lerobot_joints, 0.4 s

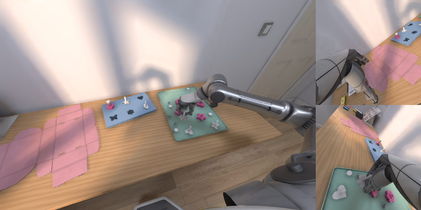R joints 26 73 -31 130 81 -59 -8, 513 -274 100, -1 0 -100, 49 87 0, 0, tips 18 39 122, 19 61 124, 7 48 70, -11 45 62. L joints -31 79 61 139 89 -85 33, 381 500 325, 0 0 -100, -100 0 0, 104, tips 9 10 133, 25 -112 135, 7 -113 135, -11 -113 131. Torso joints 655. Base. Head -15 44. Camera 132 -21 597, 69 -18 -70, -26 -97 0
{"right_j1.pos": 25.9, "right_j2.pos": 72.7, "right_j3.pos": -30.5, "right_j4.pos": 129.7, "right_j5.pos": 80.8, "right_j6.pos": -58.5, "right_j7.pos": -7.5, "right_grip.pos": 0, "right_thumb_x.pos": 17.7, "right_thumb_y.pos": 39.0, "right_thumb_z.pos": 122.5, "right_index_x.pos": 19.0, "right_index_y.pos": 60.7, "right_index_z.pos": 123.9, "right_middle_x.pos": 7.4, "right_middle_y.pos": 48.0, "right_middle_z.pos": 69.8, "right_ring_x.pos": -10.6, "right_ring_y.pos": 45.3, "right_ring_z.pos": 61.6, "left_j1.pos": -30.9, "left_j2.pos": 79.2, "left_j3.pos": 61.4, "left_j4.pos": 138.9, "left_j5.pos": 88.7, "left_j6.pos": -85.4, "left_j7.pos": 33.3, "left_grip.pos": 100, "left_thumb_x.pos": 8.8, "left_thumb_y.pos": 9.9, "left_thumb_z.pos": 133.1, "left_index_x.pos": 24.9, "left_index_y.pos": -112.4, "left_index_z.pos": 134.9, "left_middle_x.pos": 6.5, "left_middle_y.pos": -112.6, "left_middle_z.pos": 135.3, "left_ring_x.pos": -11.4, "left_ring_y.pos": -113.3, "left_ring_z.pos": 131.3, "t1.pos": 654.5, "forward.pos": 0.0, "left.pos": 0.0, "turn_left.pos": 0.0, "pan.pos": -14.9, "tilt.pos": 44.3}

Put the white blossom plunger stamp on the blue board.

{"right_j1.pos": 39.8, "right_j2.pos": 56.0, "right_j3.pos": -40.3, "right_j4.pos": 122.4, "right_j5.pos": 70.1, "right_j6.pos": -65.6, "right_j7.pos": 1.8, "right_grip.pos": 0, "right_thumb_x.pos": 18.7, "right_thumb_y.pos": 44.5, "right_thumb_z.pos": 120.5, "right_index_x.pos": 19.9, "right_index_y.pos": 55.0, "right_index_z.pos": 121.2, "right_middle_x.pos": 7.4, "right_middle_y.pos": 48.0, "right_middle_z.pos": 69.7, "right_ring_x.pos": -10.5, "right_ring_y.pos": 45.4, "right_ring_z.pos": 61.5, "left_j1.pos": -31.0, "left_j2.pos": 79.0, "left_j3.pos": 61.6, "left_j4.pos": 138.9, "left_j5.pos": 88.8, "left_j6.pos": -85.5, "left_j7.pos": 33.2, "left_grip.pos": 100, "left_thumb_x.pos": 8.8, "left_thumb_y.pos": 9.9, "left_thumb_z.pos": 133.1, "left_index_x.pos": 24.9, "left_index_y.pos": -112.4, "left_index_z.pos": 134.9, "left_middle_x.pos": 6.5, "left_middle_y.pos": -112.6, "left_middle_z.pos": 135.3, "left_ring_x.pos": -11.4, "left_ring_y.pos": -113.3, "left_ring_z.pos": 131.3, "t1.pos": 654.7, "forward.pos": -0.1, "left.pos": 0.1, "turn_left.pos": 0.0, "pan.pos": -14.8, "tilt.pos": 44.4}
